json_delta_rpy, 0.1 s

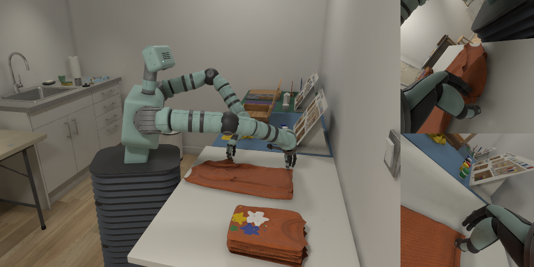R 711 -155 28, 1 2 -100, 66 75 2, 28, tips 12 19 104, 18 60 106, 3 59 105. L 460 -15 35, -2 -3 -100, 58 81 -4, 32, tips 13 -17 105, 17 -62 106, 3 -62 105. Base. Camera 197 -1400 690, 7 93 -35, 100 -9 -3

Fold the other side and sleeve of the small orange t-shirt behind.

{"right": {"position": {"x": -0.5, "y": -0.5, "z": -2.3}, "rotation": {"roll": -0.2, "pitch": 0.2, "yaw": 0.9}}, "left": {"position": {"x": -1.0, "y": -1.4, "z": -4.0}}}
